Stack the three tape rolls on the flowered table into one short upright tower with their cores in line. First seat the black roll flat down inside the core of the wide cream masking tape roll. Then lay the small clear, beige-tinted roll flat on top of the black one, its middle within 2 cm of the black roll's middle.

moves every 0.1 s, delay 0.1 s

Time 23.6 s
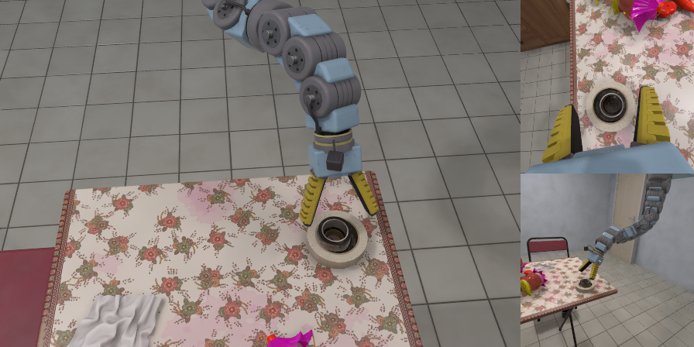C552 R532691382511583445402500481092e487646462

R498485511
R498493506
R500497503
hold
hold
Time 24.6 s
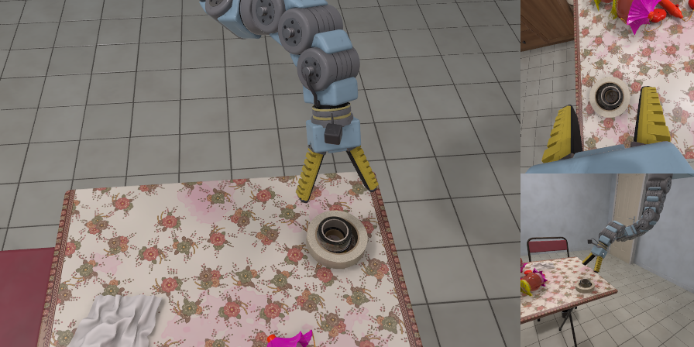C552 R531685386511583445402500481092e486644463

hold
hold
hold
hold
hold
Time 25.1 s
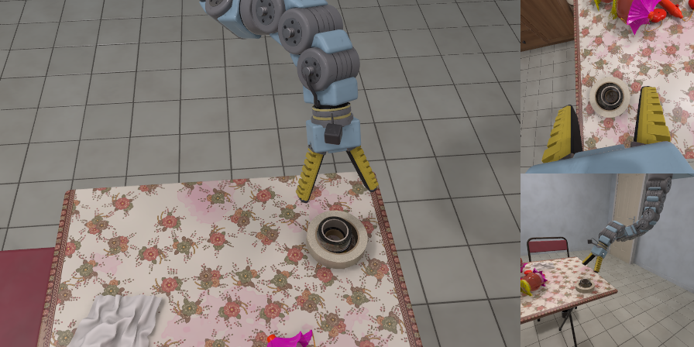C552 R531685386511583445402500481092e486644463

done
